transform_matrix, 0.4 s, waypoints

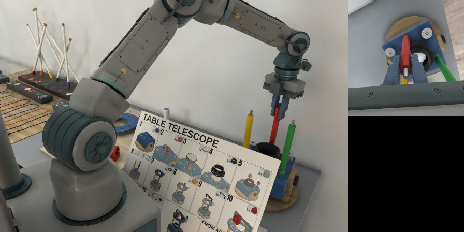R 655 -98 244, 0 0 -100, -8 -100 0, 18. Base. Camera -87 -481 619, 56 69 -45, 78 -63 1
matrix: 0.997 -0.079 0.003 0.655 -0.079 -0.997 -0.001 -0.098 0.003 0.001 -1.000 0.244; gripper: 0.018
base: 0.000 0.000 0.000

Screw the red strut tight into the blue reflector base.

matrix: 0.589 -0.808 -0.004 0.655 -0.808 -0.589 -0.011 -0.098 0.006 0.010 -1.000 0.244; gripper: 0.008
